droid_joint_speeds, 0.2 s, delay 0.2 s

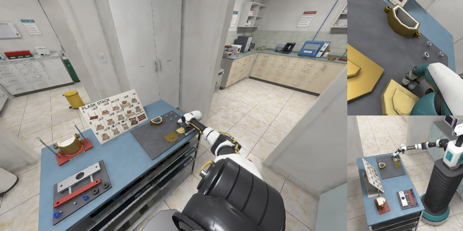R joints 8 53 65 61 -47 -14, 423 -635 878, -1 0 -100, 99 -17 -1, 71, tips 15 4 125, 23 90 125, 6 90 125, -10 40 66, -21 39 60. Torso joints 442. Base. Head -51 38. Camera 46 -74 1558, 50 -61 -62, -77 -63 0

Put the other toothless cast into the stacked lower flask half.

[0.00, 0.00, 0.00, 0.00, 0.00, 0.00, 0.35, 0.000, 0.008, 0.000, 0.000, -0.013, 0.000, 0.000, -0.013, 0.000, 0.000, 0.000, 0.000, 0.000, 0.000, 0.000, 0.000, 0.000, 0.000, 0.00, 0.00, 0.00]
